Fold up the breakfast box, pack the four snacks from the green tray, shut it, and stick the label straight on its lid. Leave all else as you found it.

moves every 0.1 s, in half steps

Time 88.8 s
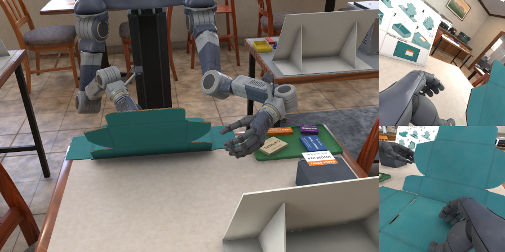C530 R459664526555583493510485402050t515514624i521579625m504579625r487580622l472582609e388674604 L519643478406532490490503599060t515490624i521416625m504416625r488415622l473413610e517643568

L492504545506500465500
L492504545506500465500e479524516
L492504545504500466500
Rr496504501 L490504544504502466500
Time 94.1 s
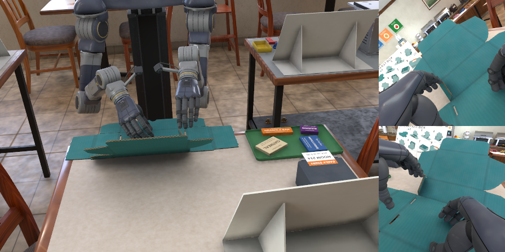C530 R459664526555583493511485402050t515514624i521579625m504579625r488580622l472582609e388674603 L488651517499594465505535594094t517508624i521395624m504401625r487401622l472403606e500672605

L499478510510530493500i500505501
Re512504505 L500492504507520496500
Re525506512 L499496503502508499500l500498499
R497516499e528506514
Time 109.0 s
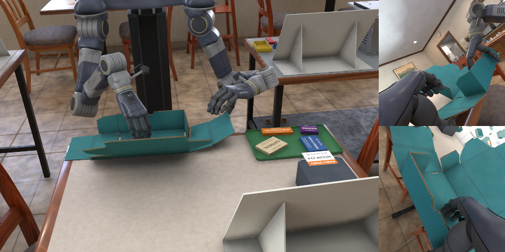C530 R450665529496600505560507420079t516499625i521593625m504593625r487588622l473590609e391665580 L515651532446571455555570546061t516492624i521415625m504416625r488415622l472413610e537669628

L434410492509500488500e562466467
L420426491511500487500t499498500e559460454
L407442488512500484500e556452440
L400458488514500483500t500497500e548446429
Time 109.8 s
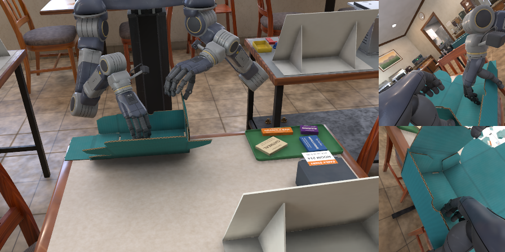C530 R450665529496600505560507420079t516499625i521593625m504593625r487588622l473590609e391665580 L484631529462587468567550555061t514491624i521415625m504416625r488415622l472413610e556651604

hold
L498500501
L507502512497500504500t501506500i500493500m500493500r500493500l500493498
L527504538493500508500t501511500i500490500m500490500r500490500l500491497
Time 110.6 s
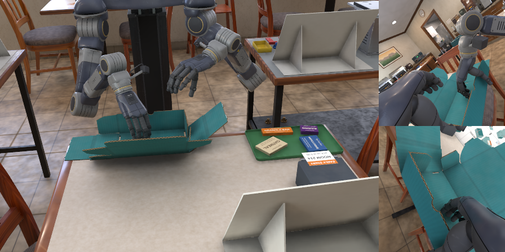C530 R450665529495600505560507420079t516499625i521593625m504593625r487588622l473590609e391665580 L486634537466589471566545560083t516504624i521406625m504406625r488405622l472405607e555654610

L469518489527492474500t499497500
L470518487526492472500
L470518487524490473500
L471518488524490473500e494430421
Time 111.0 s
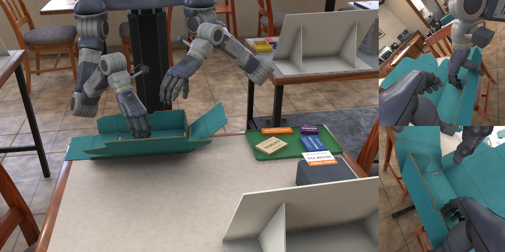C530 R450665529495600505560507420079t516499625i521593625m504593625r487588622l473590609e391665580 L480639535486598488569519570080t515501624i521406625m504406625r488405622l472405607e558639592

L471524488527492474500
L472534486527492474500
L475552488520492478500
L486572494511496487500
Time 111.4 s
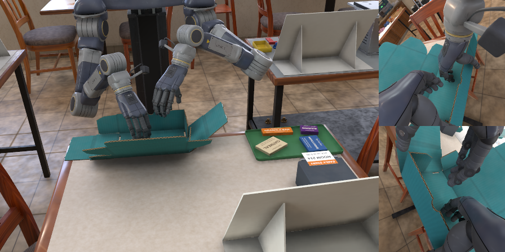C530 R450665529496600505560507420079t516499625i521593625m504593625r487588622l473590609e391665580 L475647533505600506565492576080t515501624i521406625m504406625r488405622l472405607e553629578

L496584497
L500582496e500542530
L499570494
L500550496
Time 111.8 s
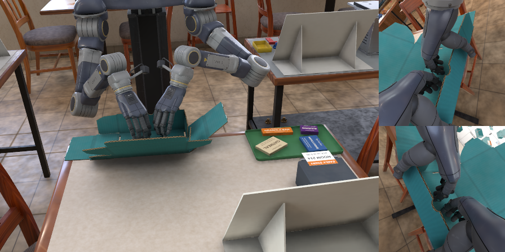C530 R450665529495600505560507420079t516499625i521593625m504593625r487588622l473590609e391665580 L475664532507599508564489576080t515501624i521406625m504406625r488405622l472405607e552637583

R496508505 L500530500
R495492507 L501524502
R494470506506500503500m500499500r500507500l500506498 Lt500499500m500498501
R493446504i500501500
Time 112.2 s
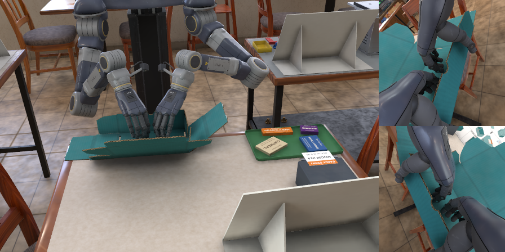C530 R449663530494600507560509420078t515500625i521593625m504592626r487588622l473590609e391663577 L474665532504600505565493576079t515502624i521407625m504408624r488405622l472405607e552640586

R495448503m500502500 Li499498501m500497502
R496474502 Lm500496502
R498494501 L503522501508500493500
Lt499499501i499497500m500495502
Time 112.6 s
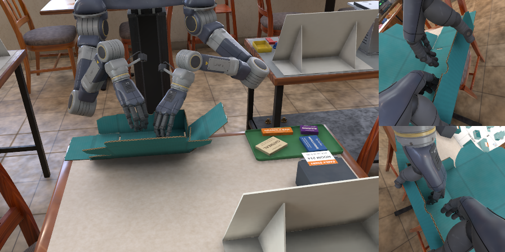C530 R448655531494599508560510421080t515500625i521594625m504594625r487595622l473595607e392659572 L474665532504600504565494576078t516501624i521408626m504408625r488405622l472405607e552640586

Li499496499
Lt499498500m500494501
Lm500494501
R500502496 Lt500498500i500499500m500500501r500506500l500504502
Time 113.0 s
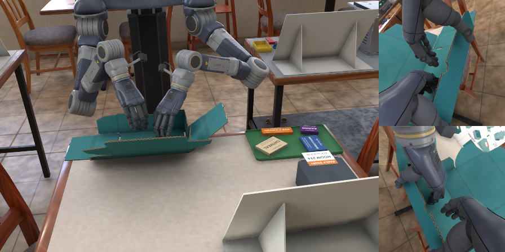C530 R448655531494599508560511421080t515500625i521594625m504594625r487595622l473595607e392659572 L474665532504600504565494576079t515500624i521405625m504408625r488405622l472405607e552640586

R499502494 Lt500495501i500503501m500502501l500505502
Lt500497501i500502501
Lt500499500i500501500m500501500
hold
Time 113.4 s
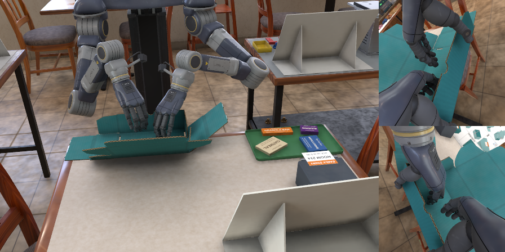C530 R448655530494599508560511421080t515500625i521594625m504594625r487595622l473595607e392659572 L474665531504600504565495576076t516499625i521406626m504409625r488411622l472410609e552640586

R497498499t500502500i500498500m500498500r500498500l500501500 Lt500502500i500499500
R479474491500504496500t500510500i500490500m500490500r500490500l500493502 Lm500500501
R456444478501508490500t500507501i500496501m500498500r500494500l500495502 Lt499502500
R444454460503516485500t500500499i500499500m500499500r500499500l500499501
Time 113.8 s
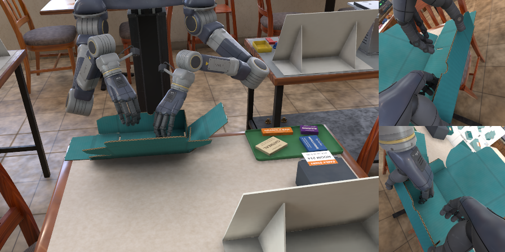C530 R442648527499600509557508418067t515507625i521588626m504589626r487588622l473589609e390657569 L474665532504600504565495576079t516502625i521406626m504409625r488411622l472410609e552640586

R440484444505522479500t500502500i500497500m500496500r500497500l499498500 Lt499498500
R439504437506526474500t500501499i500498499m500495499 Lt500496501i500501500
R439512437506526474500t500504500i500497500m500495500
R442514438505526475500t500509500i500496500m500498500l500499500 Lt500498500
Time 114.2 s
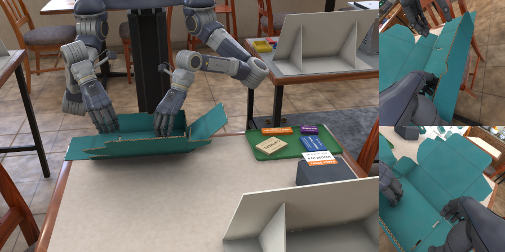C530 R430648513520597512541503409063t515508624i521586625m504585625r487585622l472587609e386658572 L474665531504600504565495576077t516500625i521406626m504409625r488411622l472410609e552640586

R442512438505528475500t501522498i500488500m500494500
R443512440505528475500t500502500i500499500m500499500e482504509
R443512440503526476500t500494500 Lt499500500
R444514437503526476500 Lt499501500i500499500
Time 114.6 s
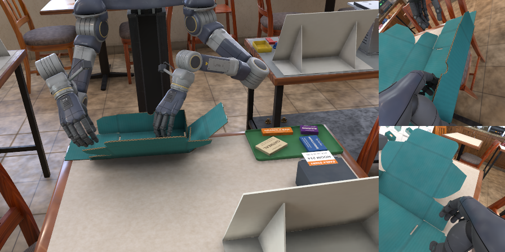C530 R419650502538592510525500403052t515515624i521582626m504583625r487585622l472587609e383659574 L474665531504600504565495576077t516500625i521406625m504409625r488411622l472410609e552640586

R444518439505526475500
R457540450503522480500 Lt500501500
R477564465501514488500 Lm500499501
R507566483500506496500 Lt500501500
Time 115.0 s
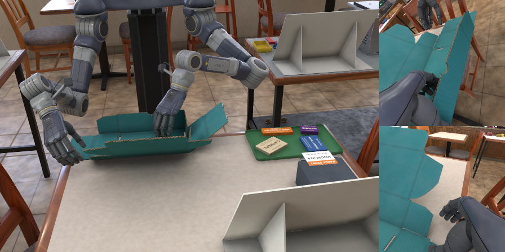C530 R411661490552585505509500400060t515509624i521585626m504584625r487585622l472587609e383661576 L474665531504600504565494576079t516502625i521406625m504409625r488411622l472410609e552640586

R536550494499502498500
R556532504
R562522510501500502500
R546504525503500505500
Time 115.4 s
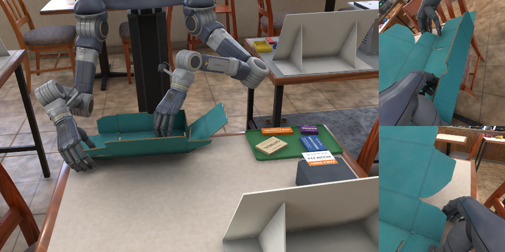C530 R421664491552586502508498400060t515509624i521585626m504584625r488585621l472587609e387664580 L474665532504600504565494576080t516502624i521406625m504409625r488411622l472410609e552640586

R521484543504500512500
R510470549498500517500r499499501
R513464545492502523500i501499500
R523470538487502527500
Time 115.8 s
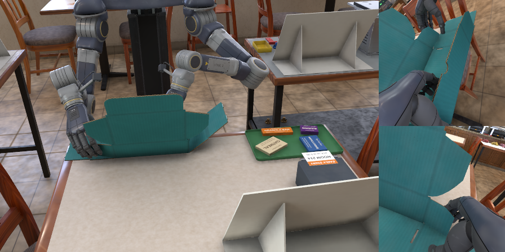C530 R423659500539592498506495400060t515509624i521585625m504584625r487585622l472587609e388666582 L474665531504600504565494576080t516503624i521406625m504409625r488411622l472410609e552640586

R527480529482502530500i501498500
R528488523480500531500
R527492517480498531500
R534496513477494528500
